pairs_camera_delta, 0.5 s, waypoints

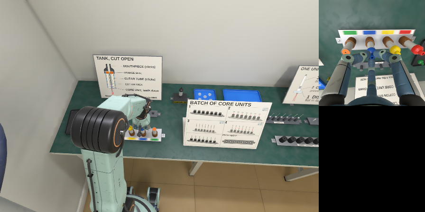R -99 115 972, -7 49 87, -84 -50 22, 9, tips 0 -12 146, 11 6 147, -11 6 147. Base. Camera 996, -2 -54 -84

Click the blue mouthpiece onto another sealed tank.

position x=+0 y=+2 z=+4 grip=-9 thumb thumb_x=+0 thumb_y=+5 thumb_z=-2 index index_x=-8 index_y=-4 index_z=-4 middle middle_x=+9 middle_y=-4 middle_z=-4 | base forward=+0 left=+0 turn_left=+0.0
